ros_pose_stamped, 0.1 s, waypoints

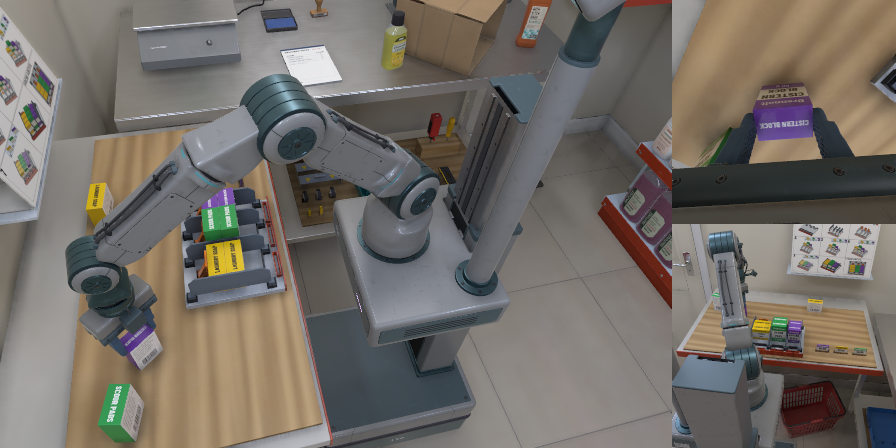R 607 157 89, 0 0 -100, -75 -66 0, 55. Base. Camera 379 640 918, -18 -62 -77, -97 23 4
pose: {position: {x: 0.6071, y: 0.1570, z: 0.0890}, orientation: {x: 0.911, y: -0.412, z: 0.000, w: 0.001}}
gripper: {position: 0.0551}
base: {forward: 0.0000, left: 0.0000, turn_left: 0.000}

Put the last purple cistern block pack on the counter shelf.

pose: {position: {x: 0.5884, y: 0.1329, z: 0.1521}, orientation: {x: 0.864, y: -0.504, z: 0.000, w: 0.001}}
gripper: {position: 0.0451}
base: {forward: 0.0001, left: 0.0000, turn_left: -0.001}
